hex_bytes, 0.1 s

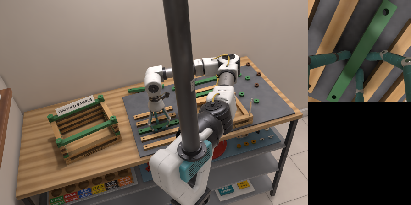R -94 1121 1058, 0 100 0, 26 0 -97, 31, tips 0 -25 199, 16 10 199, -19 11 200. Base. Camera 1144, -7 66 74, 99 11 0

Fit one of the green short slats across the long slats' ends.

7FD7FE7C2800800800ECD800800800800800800800800800800800800
